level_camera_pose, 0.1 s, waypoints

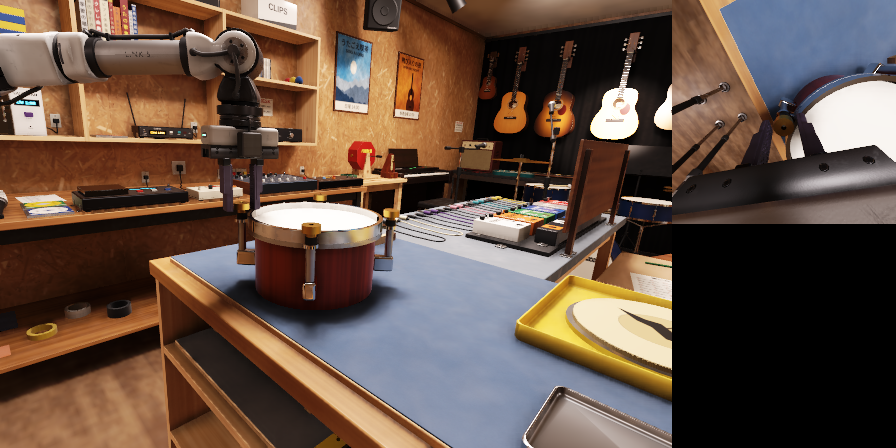R -150 115 585, 0 100 -1, 80 0 60, 35. Base. Camera 263, 1 24 97, 100 -5 0
R462529396500600499580500560035 B500500500

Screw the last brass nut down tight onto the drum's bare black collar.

R462528396500600499561500580035
